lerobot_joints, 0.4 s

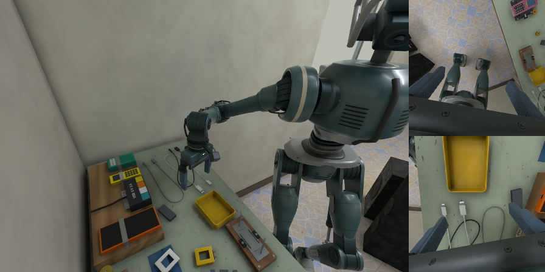R joints -47 47 60 125 67 -104 -64, 209 -516 886, 7 -4 -100, 86 -51 8, 110. L joints 129 14 -90 91 -52 98 -100, 353 -4 1187, 0 0 -100, 0 -100 0, 110. Torso joints 372. Base. Camera 686 -413 1343, -85 -13 -51, -16 99 0
{"right_j1.pos": -47.5, "right_j2.pos": 46.9, "right_j3.pos": 60.4, "right_j4.pos": 124.7, "right_j5.pos": 66.7, "right_j6.pos": -104.2, "right_j7.pos": -64.3, "right_grip.pos": 100, "left_j1.pos": 129.0, "left_j2.pos": 13.9, "left_j3.pos": -89.7, "left_j4.pos": 91.2, "left_j5.pos": -51.6, "left_j6.pos": 98.2, "left_j7.pos": -99.7, "left_grip.pos": 100, "t1.pos": 371.9, "forward.pos": 0.0, "left.pos": 0.0, "turn_left.pos": 0.0}

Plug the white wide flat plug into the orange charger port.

{"right_j1.pos": -49.2, "right_j2.pos": 46.0, "right_j3.pos": 62.3, "right_j4.pos": 124.4, "right_j5.pos": 68.6, "right_j6.pos": -108.1, "right_j7.pos": -57.7, "right_grip.pos": 100, "left_j1.pos": 129.0, "left_j2.pos": 13.9, "left_j3.pos": -89.7, "left_j4.pos": 91.2, "left_j5.pos": -51.6, "left_j6.pos": 98.2, "left_j7.pos": -99.7, "left_grip.pos": 100, "t1.pos": 372.0, "forward.pos": 0.0, "left.pos": 0.0, "turn_left.pos": 0.0}
